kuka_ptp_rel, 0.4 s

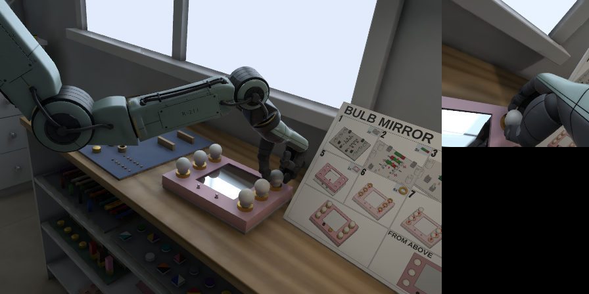R joints 33 26 81 7 -70 -10, 663 -325 73, 1 1 -100, 92 -39 0, 26, tips 19 32 148, 31 76 150, 8 78 150, -13 51 68. Torso joints 616. Base. Camera -21 -716 498, 69 58 -43, 67 -74 9

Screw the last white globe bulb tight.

PTP_REL {A1 -6.40, A2 0.04, A3 -0.06, A4 -21.31, A5 -3.23, A6 34.10}
GRIP(10.7)
